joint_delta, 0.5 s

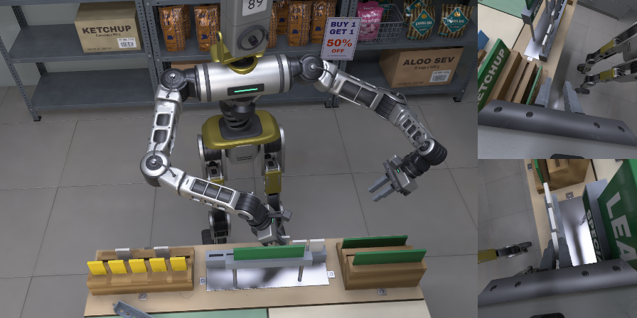R joints 74 19 -87 80 -91 58 -27, 498 41 124, 6 50 -87, 99 -13 0, 7. L joints 47 61 -30 80 -73 99 -76, 452 334 229, -1 -64 -77, -100 2 0, 24. Torso joints 477. Base. Camera 1230 -187 1322, -67 9 -74, 16 99 -2

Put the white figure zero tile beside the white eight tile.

R490497496491495491493493 B500500500
